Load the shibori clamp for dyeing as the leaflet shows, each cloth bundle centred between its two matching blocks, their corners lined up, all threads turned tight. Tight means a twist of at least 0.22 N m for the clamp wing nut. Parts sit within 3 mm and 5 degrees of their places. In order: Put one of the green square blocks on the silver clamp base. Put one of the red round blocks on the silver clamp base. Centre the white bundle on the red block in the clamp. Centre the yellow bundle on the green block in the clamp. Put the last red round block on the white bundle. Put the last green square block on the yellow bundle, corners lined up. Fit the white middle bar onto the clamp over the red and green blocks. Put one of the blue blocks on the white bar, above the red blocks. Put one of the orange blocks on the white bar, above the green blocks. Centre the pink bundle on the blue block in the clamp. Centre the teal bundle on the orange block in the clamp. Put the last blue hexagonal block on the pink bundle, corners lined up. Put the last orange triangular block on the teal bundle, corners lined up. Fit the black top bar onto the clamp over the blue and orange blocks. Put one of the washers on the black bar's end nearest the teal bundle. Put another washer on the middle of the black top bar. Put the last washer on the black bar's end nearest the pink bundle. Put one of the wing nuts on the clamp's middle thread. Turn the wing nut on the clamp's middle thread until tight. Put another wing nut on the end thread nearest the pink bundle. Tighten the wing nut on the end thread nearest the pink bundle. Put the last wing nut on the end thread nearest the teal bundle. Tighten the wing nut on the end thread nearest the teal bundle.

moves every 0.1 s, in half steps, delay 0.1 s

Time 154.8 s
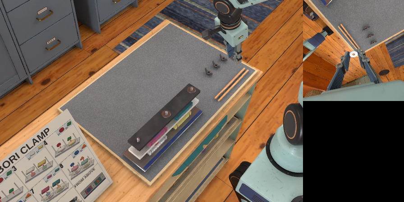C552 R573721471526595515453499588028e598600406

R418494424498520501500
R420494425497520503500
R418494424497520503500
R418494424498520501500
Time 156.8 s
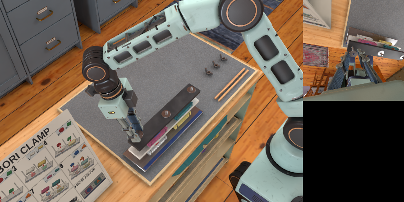C552 R492723394532595494519500598028e549619407

R500504500
hold
hold
R500506500
R500510500
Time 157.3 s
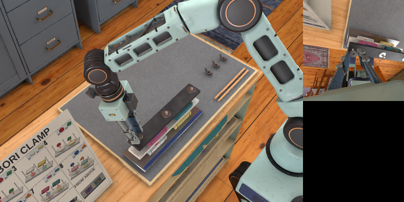C552 R491725394530595494519500598028e549620407

R498512499
R500510500
R500510500
R500512500
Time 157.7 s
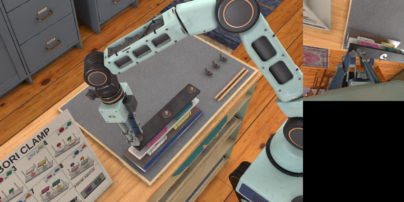C552 R491727394531595494519500598028e548620408

R500510500
hold
hold
hold
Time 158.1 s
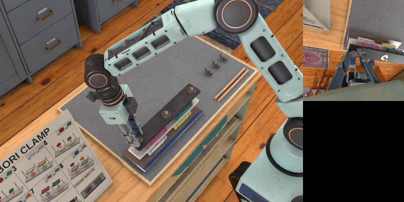C552 R491729394531595494519500598028e547621408

R500500500500500500510
hold
hold
hold
R499484502
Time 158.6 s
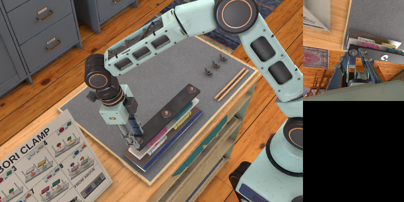C552 R491729394531595494519500598038e547621408

R501460504
R518452524501504502500
R542464556505512506500
R559482584507518506500
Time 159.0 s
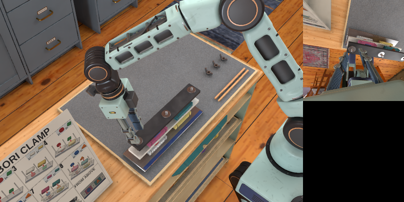C552 R493722396530595494520500598038e551618407

R566496590507518506500e568466516
R566502590507518506500
R564502589507518506500
R564502589507518506500
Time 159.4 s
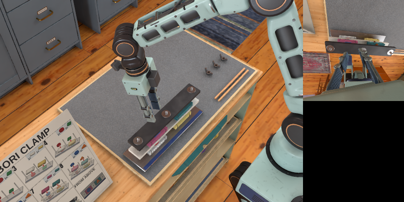C552 R506720415524597495533497594038e566609409

R566504590507518506500
R566504590505518506500
R565504592504518507500
R565504592506520508500
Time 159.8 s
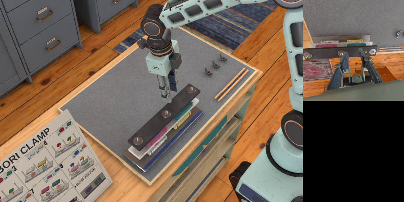C552 R520721434518598496546495589038e577605410

R566504590506520508500
R564502589505518506500
R565504592505518506500
R564504589504518507500
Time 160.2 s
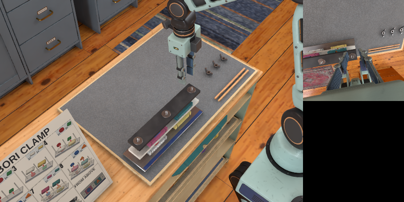C552 R534722454512599497559496581038e585604411

R564504587504518507500e532506526
R564506589504518507500
R564514589504518507500
R558534581504518507500
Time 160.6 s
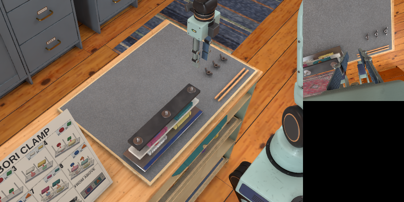C552 R548723473505600498569498572038e591605417

R549558568503516505500
R535580552503510505500
R521594529503506503500
R509590511
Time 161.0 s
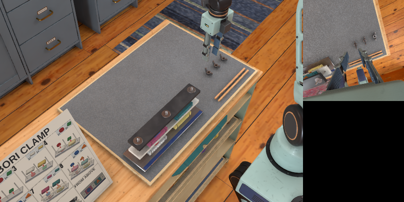C552 R559734488500600499577501564038e594612428

R499576502
R498550499
R499522498
hold
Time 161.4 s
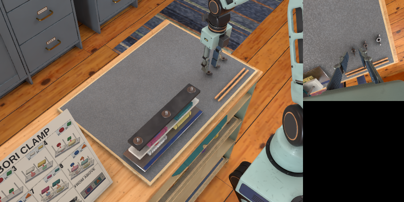C552 R560751490500600499578500563038e592618436

hold
hold
R500514500500500500492
R500528500
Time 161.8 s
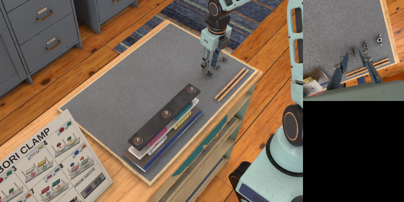C552 R560751489500600500578500563038e592618436

R500536500
R500530500
R500518500
hold
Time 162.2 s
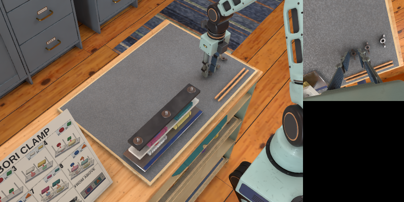C552 R560758489500600500578500563030e591622440

hold
R500500500500500500490
R500500500500500500490
R500500500500500500490
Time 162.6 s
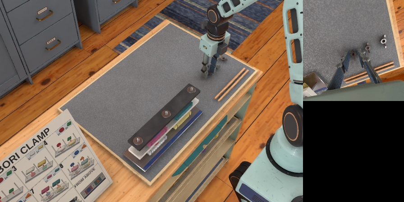C552 R560758489500600500578500563027e591622440

R500500500500500500477
hold
hold
R500496500
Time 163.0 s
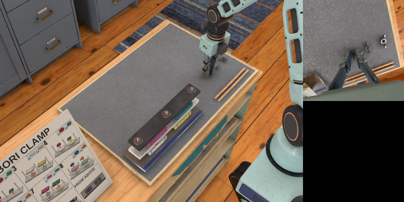C552 R560758489500600500578500563016e591622440

R500472500
R500444500e517474476
R500414500
R499400498498498499500
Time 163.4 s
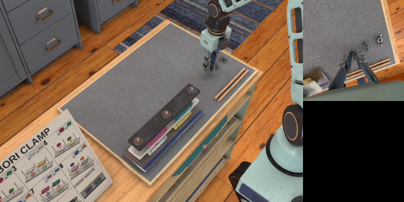C552 R560750489500600500578500563016e592619437

R490392485498488499500
R482398470498478499500
R469414449498464499500
R456434431498452499500
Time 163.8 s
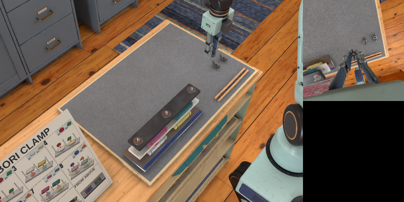C552 R557728485500600500570500571016e595609425

R445454415500442500500
R443470409500436500500
R441478408498434499500
R441480408498434499500
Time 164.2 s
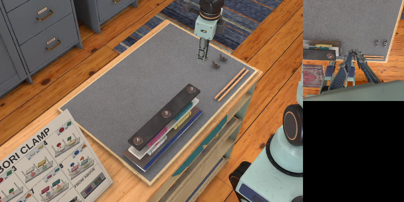C552 R546718467500600501533499594016e595602412

R441480408498434499500
R441482408498436499500
R441482408498436501500
R442482406498434501500e497492476
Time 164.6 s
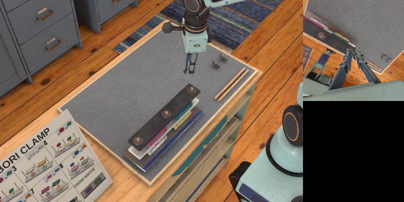C552 R533714447501600500484500599016e593599403

R443484409498434499500e496496486
R443492410498436499500
R445514417498442501500
R452538428499448502500
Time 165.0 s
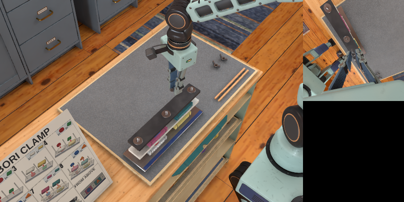C552 R520712427501600500439500580016e591598398

R471556456499468502500
R489556482499488502500
R499536498
R500512500
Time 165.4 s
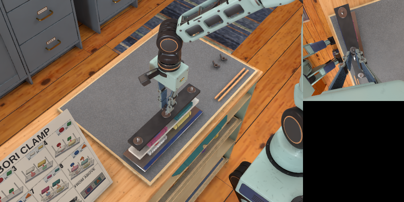C552 R515723419500600500424501565016e586601405

R500500500500500500500
hold
hold
R500510500
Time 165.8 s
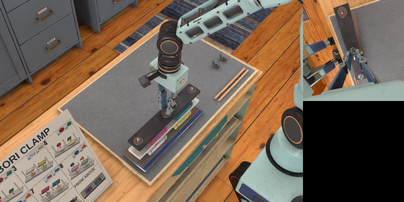C552 R515723419500600500424500565016e585601406

R500520500
R500524500
R500520500
R500512500
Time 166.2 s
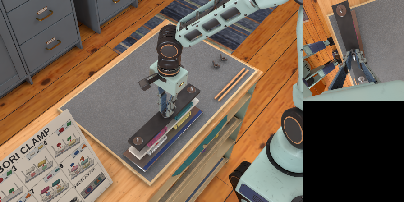C552 R515727419500600499424501565016e584603408

hold
hold
R500506500500500500510
R500506500500500500508
R500504500
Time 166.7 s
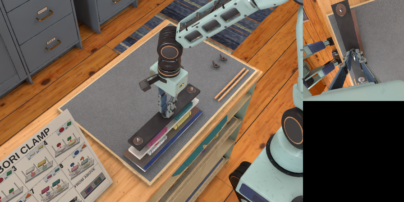C552 R515728419500600500424500565017e583603409

hold
R506496508
R517494520
R527492531
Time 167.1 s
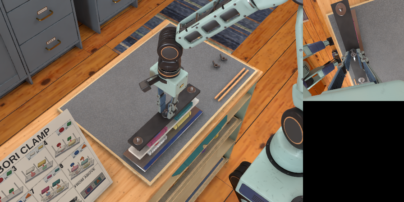C552 R516728420500600500424500565024e583603409

R529492536
R523494528
R513496512
hold
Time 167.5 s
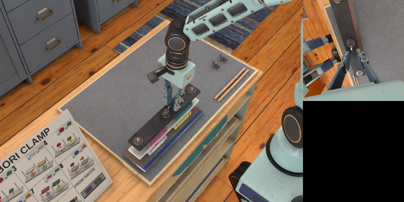C552 R521727426500600499424500565024e587602408

R500500500
hold
R500500500500500500476
hold
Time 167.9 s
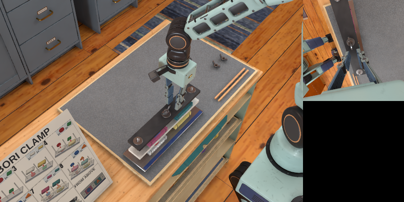C552 R522726426500600500424500565024e588601407

hold
hold
hold
hold
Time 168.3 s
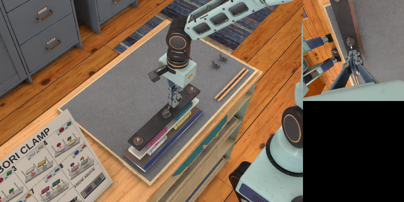C552 R522726426500600500424500565000e588601407

R488502507
R467504522
R461506520
R471504500
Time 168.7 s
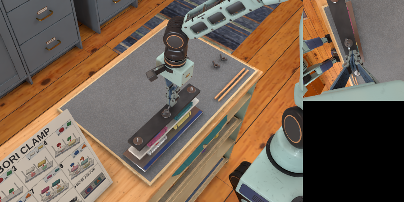C552 R518727428500600500424500565000e586603410

R495500480
R524498474
R541500466
R544500455
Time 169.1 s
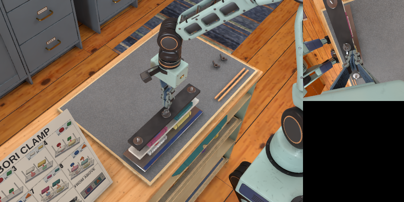C552 R517727426500600500424500565000e585603410

R520500439
R473500434
R443502452e465514521
R439500488e462522539
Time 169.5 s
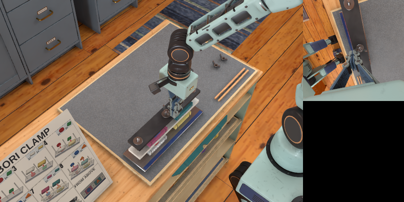C552 R520727415500600500424500566000e586600403

R449500527e469524543
R455502547e473526542
R480502561e492516533
R528500569e522500517
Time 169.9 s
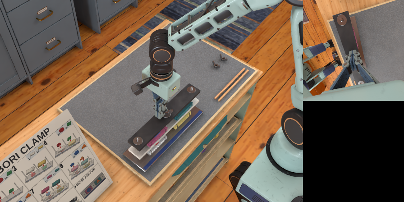C552 R509727417500600500424501565000e579605411

R556498550e540488497
R561500512
R553502474
R545502453
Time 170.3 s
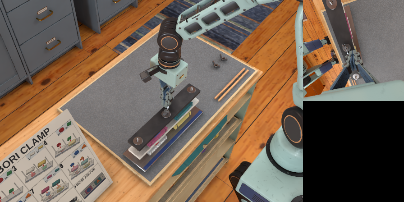C552 R517727426500600499425500566000e585603411

R520502439501500498500
R474500432
R444500450
R439500488
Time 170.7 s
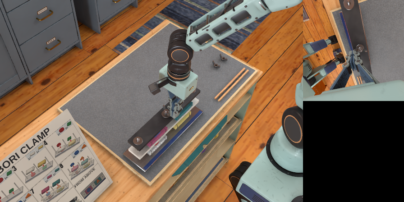C552 R520728415500600500425500566000e586600404

R447500526
R455502547
R482502561
R527502570
